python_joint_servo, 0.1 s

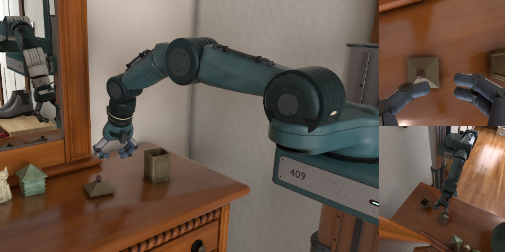R joints 10 75 74 47 -11 38 115, 219 -559 94, -9 -38 -92, -98 22 0, 27, tips 0 -21 108, 10 20 110, -10 20 109. Torso joints 877. Camera 739 289 484, -65 -70 -29, -74 67 4
arm.servo_j([0.179, 1.303, 1.283, 0.815, -0.192, 0.671, 2.007])
arm.gripper.move(0.027)
arm.move_thumb(0.000, -0.021, 0.108)
arm.move_index(0.010, 0.020, 0.110)
arm.move_middle(-0.010, 0.020, 0.109)
torso.move(0.877)

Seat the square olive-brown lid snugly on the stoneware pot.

arm.servo_j([0.230, 1.176, 1.325, 0.755, -0.220, 0.707, 2.103])
arm.move_index(0.010, 0.020, 0.109)
arm.move_middle(-0.010, 0.021, 0.109)
